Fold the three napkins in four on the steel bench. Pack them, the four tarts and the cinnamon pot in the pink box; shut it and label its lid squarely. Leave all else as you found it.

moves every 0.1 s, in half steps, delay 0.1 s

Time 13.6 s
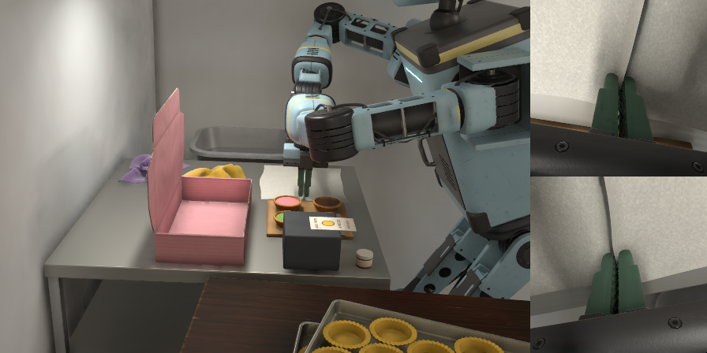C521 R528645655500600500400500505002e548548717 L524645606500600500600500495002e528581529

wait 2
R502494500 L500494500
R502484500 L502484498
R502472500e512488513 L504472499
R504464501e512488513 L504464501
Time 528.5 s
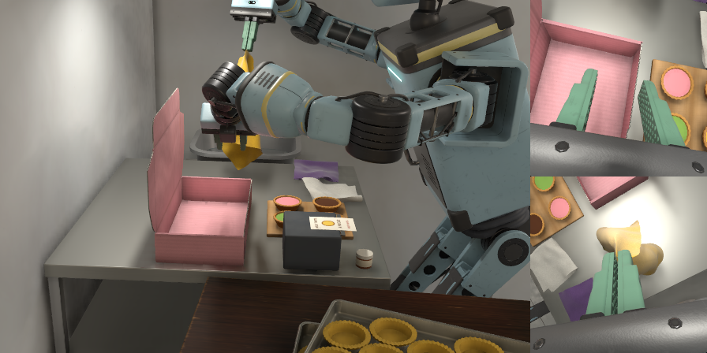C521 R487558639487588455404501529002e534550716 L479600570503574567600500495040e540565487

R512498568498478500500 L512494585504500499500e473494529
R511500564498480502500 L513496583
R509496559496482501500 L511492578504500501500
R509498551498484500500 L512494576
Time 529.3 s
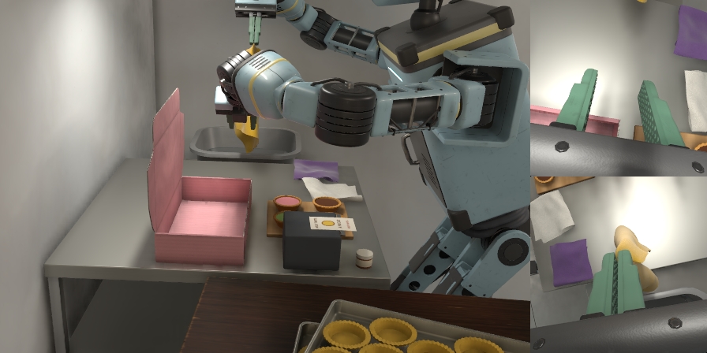C521 R490558660497586450400501506002e541555726 L484598601504572570600500495040e529564500

R501498504 L506498530502500498500e490498516
L503498515
hold
hold
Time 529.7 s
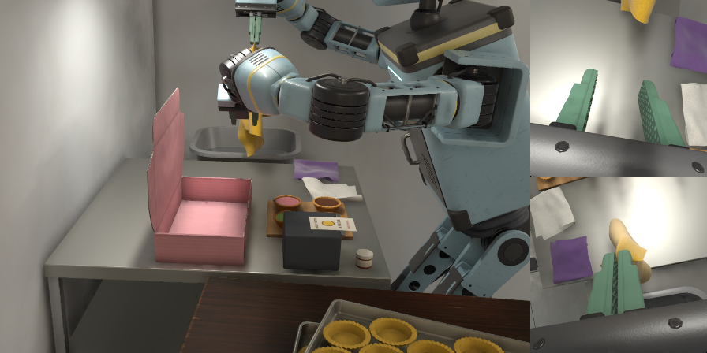C521 R491558661498586450400501505002e541555727 L485598606504571570600499495040e527563503

L500500500
hold
hold
hold
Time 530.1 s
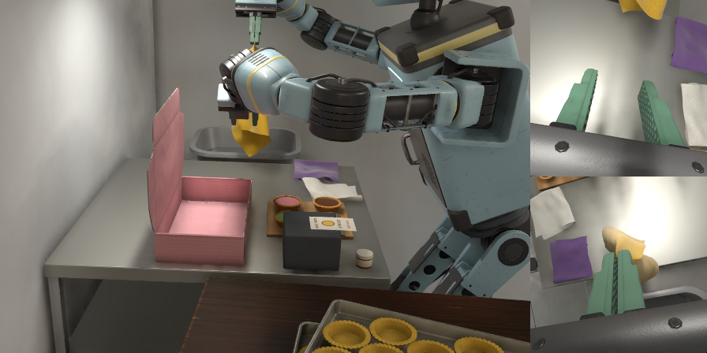C521 R490558661498587450400501505002e541555727 L485598606504571570600499495040e527563503

hold
hold
hold
hold
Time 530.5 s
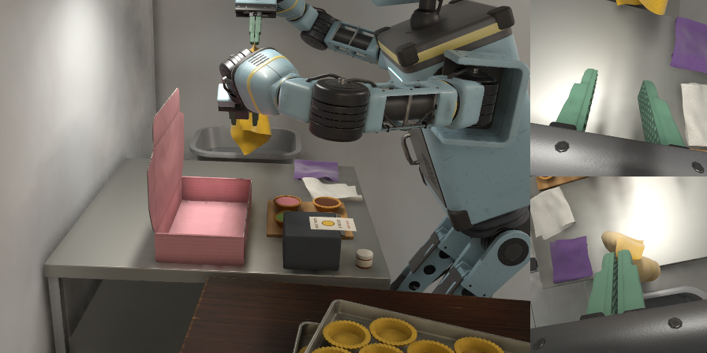C521 R490558661498587450400501505002e541555727 L485598606504571570600499495040e527563503

hold
hold
hold
hold
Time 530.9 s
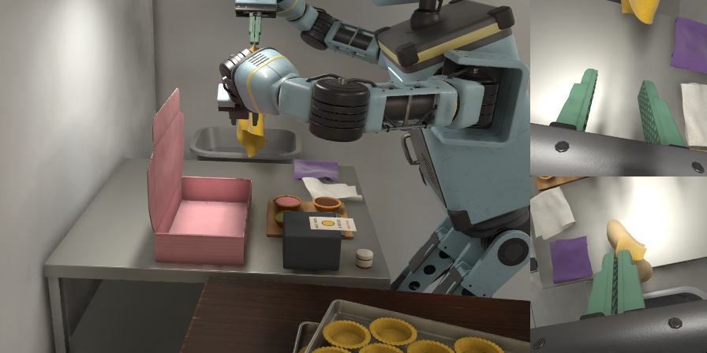C521 R490558661498587450400501505002e541555727 L485598606504571570600499495040e527563503

hold
hold
hold
hold
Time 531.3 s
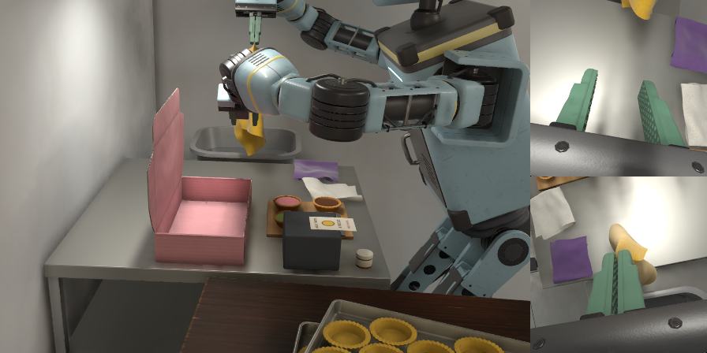C521 R490558661498587450400501505002e541555727 L485598606504571570600499495040e527563503

hold
hold
hold
hold
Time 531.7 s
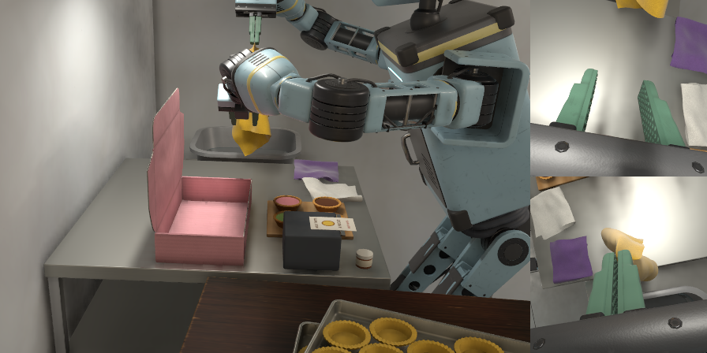C521 R490558661498587450400501505002e541555727 L485598606504571570600499495040e527563503

hold
hold
hold
hold
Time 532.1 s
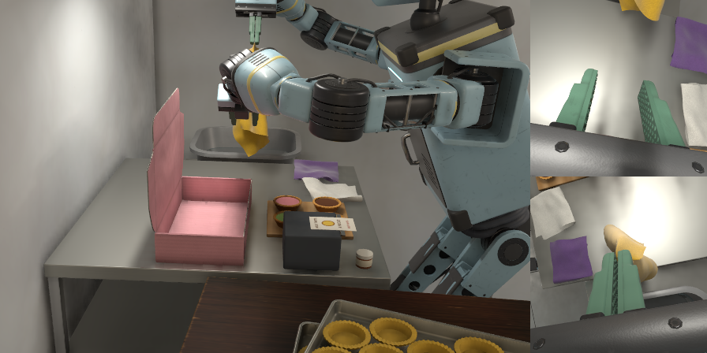C521 R490558661498587450400501505002e541555727 L485598606504571570600499495040e527563503

hold
hold
hold
hold
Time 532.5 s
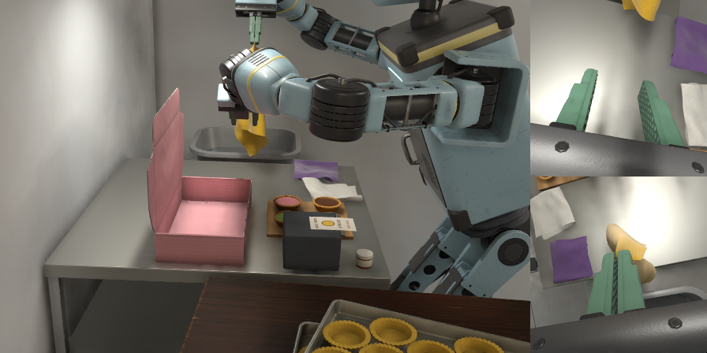C521 R490558661498587450400501505002e541555727 L485598606504571570600499495040e527563503

hold
hold
hold
hold
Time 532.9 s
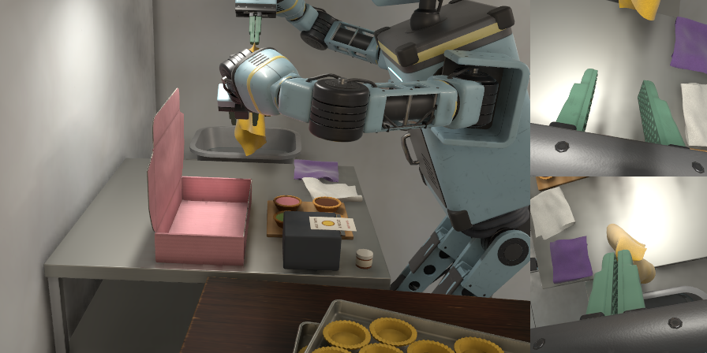C521 R490558661498587450400501505002e541555727 L485598606504571570600499495040e527563503

hold
hold
hold
hold
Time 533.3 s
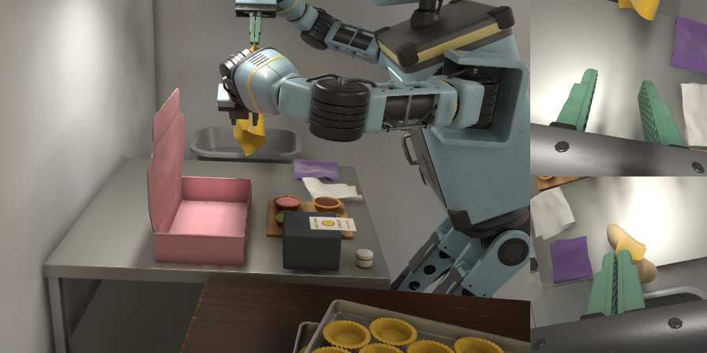C521 R490558661498587450400501505002e541555727 L485598606504571570600499495040e527563503

hold
hold
hold
hold
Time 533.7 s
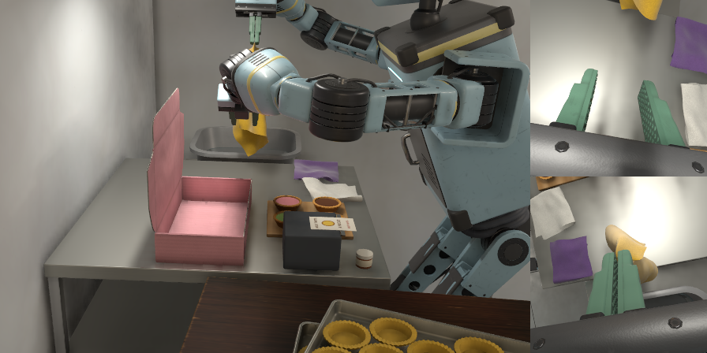C521 R490558661498587450400501505002e541555727 L485598606504571570600499495040e527563503

hold
hold
hold
hold
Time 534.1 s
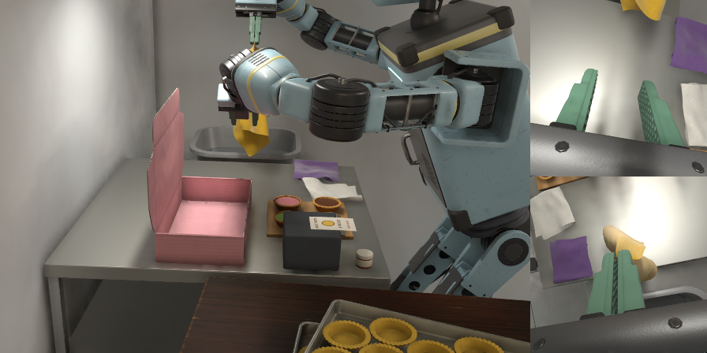C521 R490558661498587450400501505002e541555727 L485598606504571570600499495040e527563503

hold
hold
hold
hold
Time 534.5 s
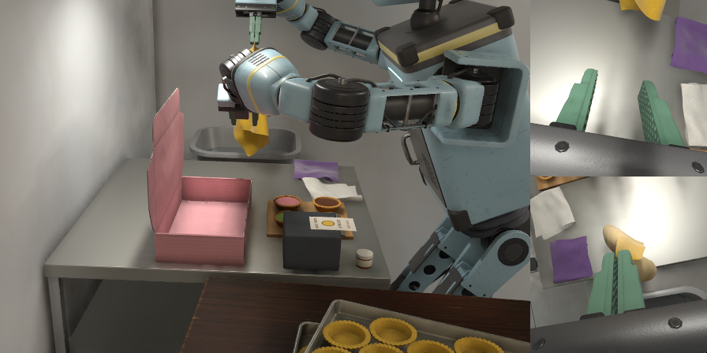C521 R490558661498587450400501505002e541555727 L485598606504571570600499495040e527563503

hold
hold
hold
hold
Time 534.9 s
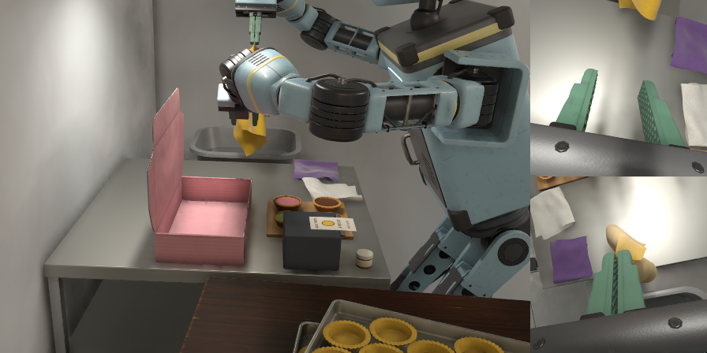C521 R490558661498587450400501505002e541555727 L485598606504571570600499495040e527563503

hold
hold
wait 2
R500500500500494500500 L500500500502500500500
R502500498500488500500
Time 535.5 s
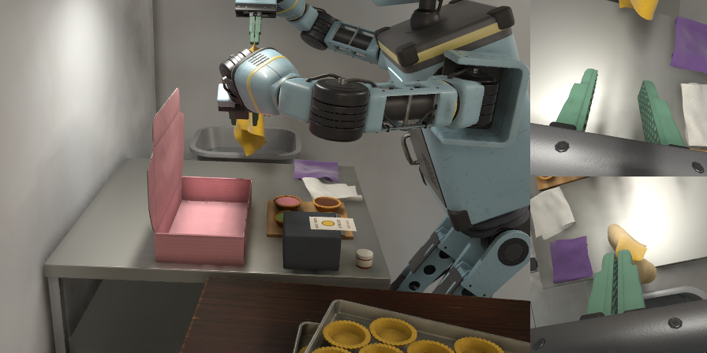C521 R490558661498587450400501505002e541555727 L485598606504571570600499495040e527563503

R502500498502484500500 L502502502502502500500
R502498498502480500500 L502500502502504500500
R503498497500476500500 L502500502504504499500
R505498497500474500500e496486491 L502500502504504499500
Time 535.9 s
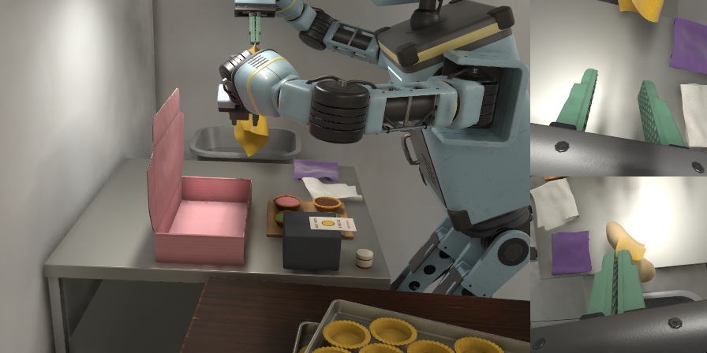C521 R491557661505587451400500491002e539555724 L486598607505570572600500493040e527564503

R505498497502472500500e498478491 L503502505504504501500
R505496497502472502500e496474489 L505502505504506501500
R505500497502470500500e495480487 L505504505504506499500
R504496499500468500500e493476484 L503498505506506499500
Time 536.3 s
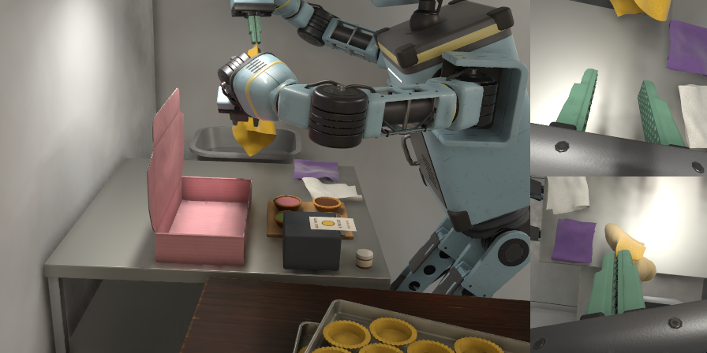C521 R492557660514587453404500471002e538549722 L486598608508567574599500489040e527566504

R504502499500466500500e493478484 L503506505504506499500
R504494499502466500500e492474480 L501498504504504501500
R504496499502466500500e491476477 L505502505504504499500
R505500497502466500500e495476478 L505504505506506499500e500504502
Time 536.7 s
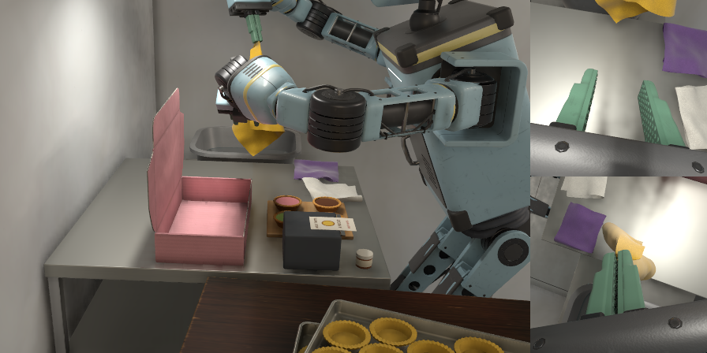C521 R493556660524588458413500450002e537546719 L487598609511565575599500486040e527567504

R504498499502466500500e496474481 L503502507506506499500e497512503
R504500499502468500500e496472479 L505504507504506499500
R504496499502468500500e501464478 L505500507504506499500
R504498499500470500500e506460481 L504502509504506499500
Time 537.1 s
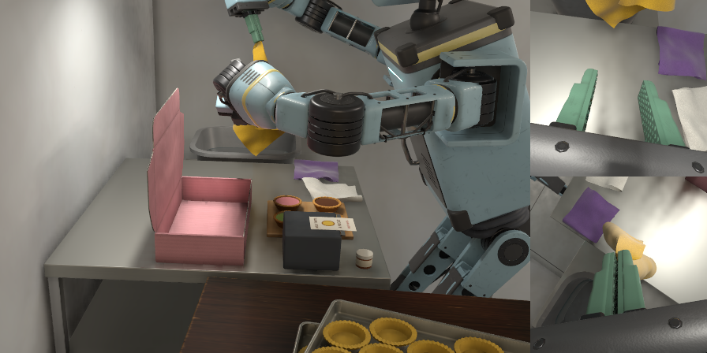C521 R494556660533588466428500430002e536540714 L488599610515562577598500482040e526570505

R504500499500470500500e505460479 L504504509504506499500
R504498499500470502500e507456477 L506502511504506499500
R504498499502468502500e508456473 L507506514504506499500
R505498497502466502500e507458469 L507504516507506497500
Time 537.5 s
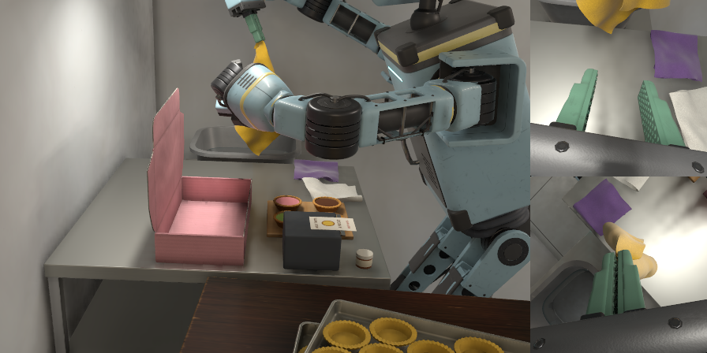C521 R495556660540588475447500416002e537531709 L489599612519559579597500477040e525572507

R505498497500466502500e507458467 L505502515507506497500
R504500499500466500500e508458463 L507506516504506499500
R504496499500464502500e509458461 L506504518506508499500
R505498497500464502500e508466463 L506504520506508499497
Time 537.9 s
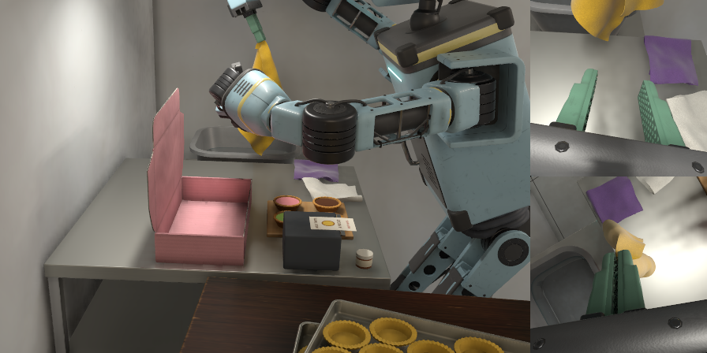C521 R496556659544589487473500404002e539520700 L491600616524555580596500472040e524575510

R505500497500464500500e508472465 L506506518505506497500
R504498499502466500500e507474467 L506504518505506497500
R504498499502468502500e508478473 L506504518506506499500
R504500499500468502500e507484479 L507504516504506499500
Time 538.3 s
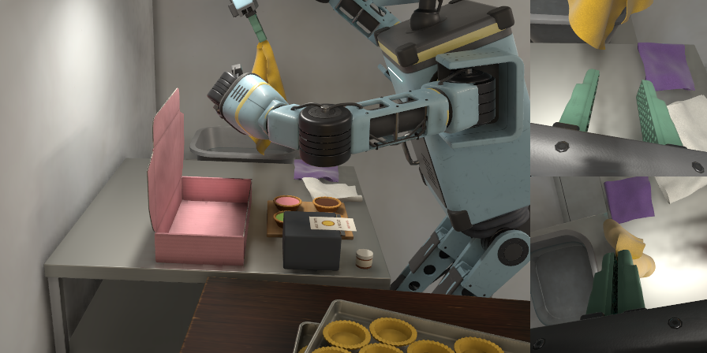C521 R497555659545589498496500400002e540515694 L492601619528552581594499467037e523577513

R505500497500472502500 L505502515504506499500
R504498499500474500500e505488485 L505502515504504499500
R502500498500478500500 L503506513504504499500
R500498498502482500500 L502502509
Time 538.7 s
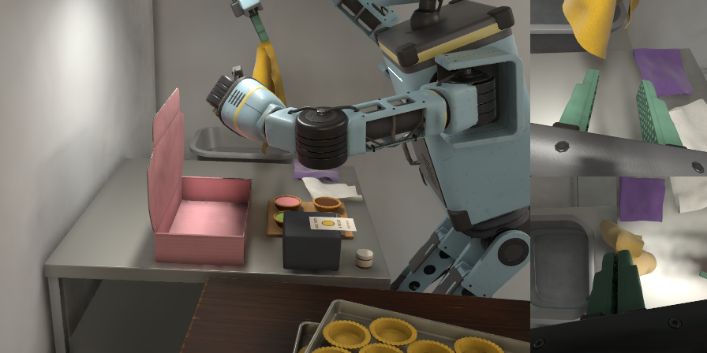C521 R498555659544590507518499402002e541513691 L493602623532549581593499463037e522580516

R502500498500486500500e502496492 L503502507502502500500
R502500500500490500500 L503502507
L501502504500502500500
R500500500500498500500
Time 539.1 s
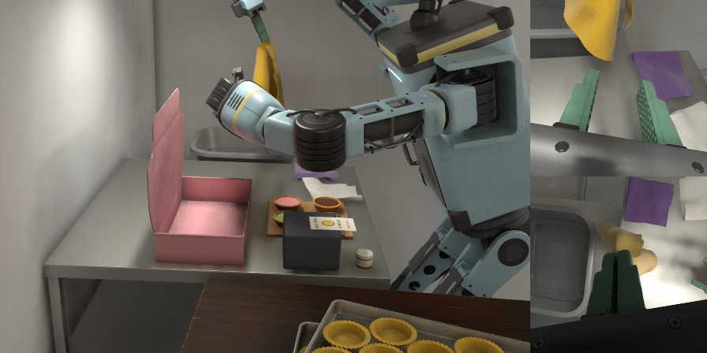C521 R498555659542590513529500404002e542512689 L494603625534547581592500462037e522581518

hold
hold
hold
hold
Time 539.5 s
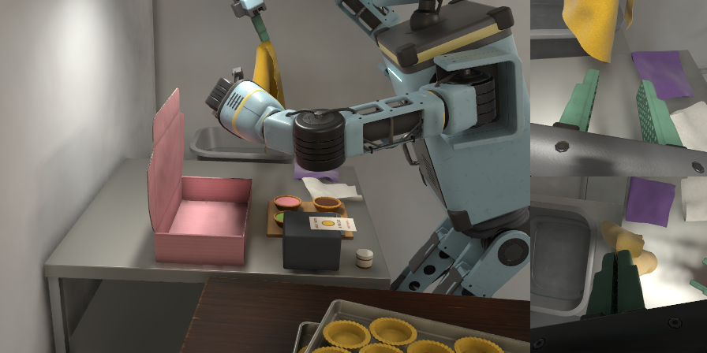C521 R498555659542590513529500404002e542512689 L494603625534547581592500461037e522581518

hold
hold
hold
hold
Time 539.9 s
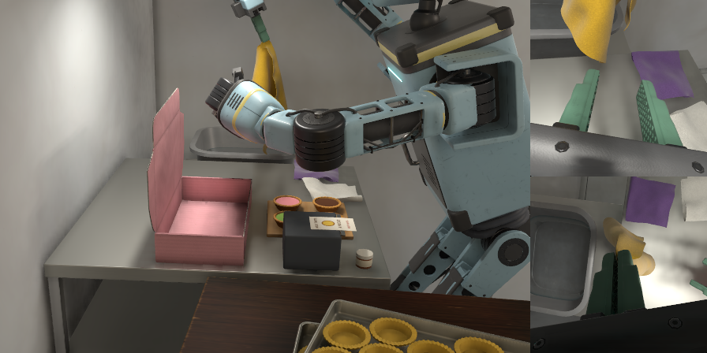C521 R498555659542590513529500404002e542512689 L494603625534547581592500461037e522581518

hold
hold
hold
L505500505502498498497
L512500513502496498500
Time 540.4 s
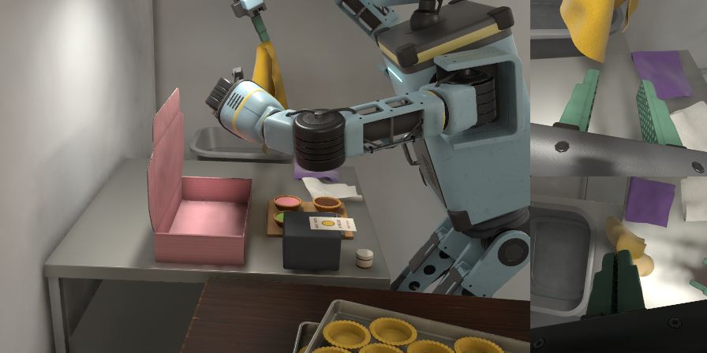C521 R498555659542590513529500404002e542512689 L494603625534547582592500462035e522581518

L516502520502494498500
L520504523502492500500
L521506527502492500500
L520506529502494498500
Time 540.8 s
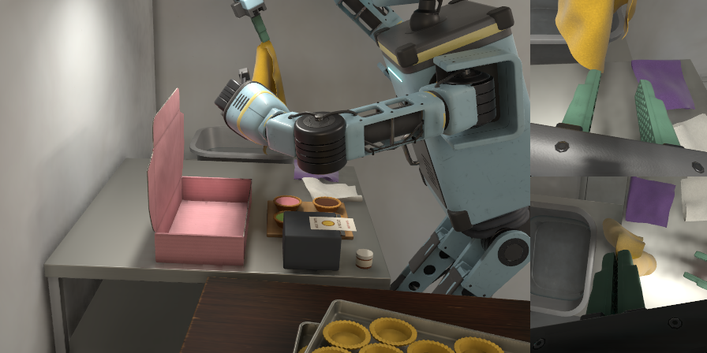C521 R498555659542590513529500404002e542512689 L498603630530545584594500466034e522582517

L522506531502494498497
L521506533502494498500e496496507
L519506533500494500500e495494511
L515506532500496500500e494498517
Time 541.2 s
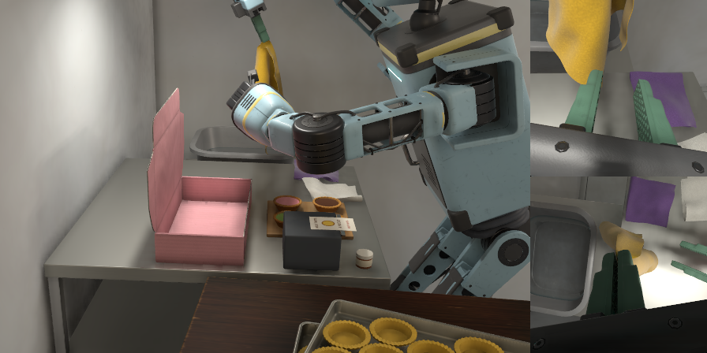C521 R498555659542590513529500404002e542512689 L503605637526544586596500471031e521582519

L515508534e493502521
L513510536e492502525
L512510539e493502531
L511512541e493502533
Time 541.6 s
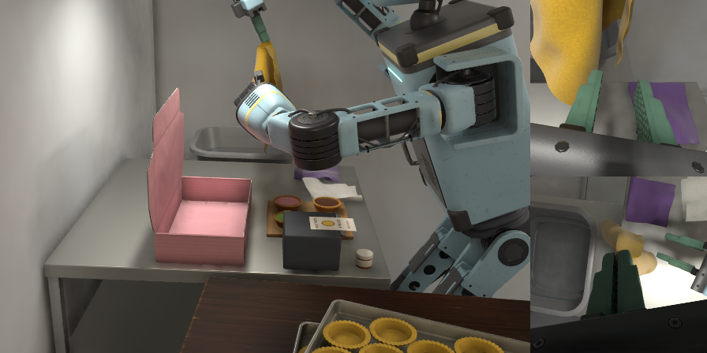C521 R498555659542590513529500404002e542512689 L505606643526544586596500471031e520583523

L513516542
L511514541
L508510539
L507512534
